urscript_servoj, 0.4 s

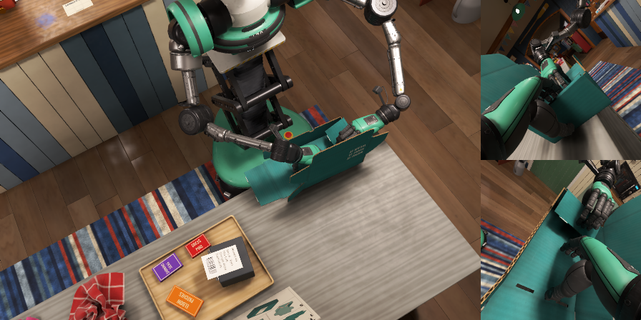R joints 43 22 -39 85 66 -76 -49, 502 -42 876, 6 0 -100, 14 99 1, 89, tips 15 -5 124, 21 99 125, 4 99 125, -12 99 122, -28 99 105. L joints 79 43 -100 66 -14 62 65, 516 111 905, 9 -53 -84, 16 84 -52, 63, tips 15 -8 125, 21 -87 125, 4 -86 126, -12 -86 122, -27 -88 110. Torso joints 290. Base. Camera 1086 -487 2395, -43 15 -89, 49 87 -9
servoj([0.7545, 0.3923, -0.6858, 1.4816, 1.1558, -1.3228, -0.8521]) # right
rq_move(19) # right
set_thumb([0.015, -0.005, 0.124]) # right
set_index([0.021, 0.099, 0.125]) # right
set_middle([0.004, 0.099, 0.125]) # right
set_ring([-0.012, 0.099, 0.122]) # right
set_little([-0.028, 0.099, 0.105]) # right
servoj([1.3771, 0.7463, -1.7518, 1.1461, -0.2531, 1.0783, 1.1290]) # left
rq_move(87) # left
set_thumb([0.015, -0.008, 0.125]) # left
set_index([0.021, -0.087, 0.125]) # left
set_middle([0.004, -0.086, 0.126]) # left
set_ring([-0.012, -0.086, 0.122]) # left
set_little([-0.027, -0.088, 0.110]) # left
set_torso([0.290])
set_base([0.000, 0.000, 0.0000])

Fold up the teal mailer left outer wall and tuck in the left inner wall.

servoj([0.7480, 0.3882, -0.6951, 1.4531, 1.1552, -1.3215, -0.8722]) # right
rq_move(22) # right
set_thumb([0.015, -0.004, 0.125]) # right
set_middle([0.006, 0.098, 0.127]) # right
servoj([1.5661, 0.7385, -1.9040, 1.2923, -0.4701, 0.8921, 1.3818]) # left
rq_move(115) # left
set_thumb([0.015, -0.016, 0.125]) # left
set_index([0.021, -0.082, 0.126]) # left
set_middle([0.004, -0.084, 0.126]) # left
set_ring([-0.012, -0.081, 0.122]) # left
set_little([-0.027, -0.083, 0.109]) # left
set_base([0.000, 0.000, -0.0001])
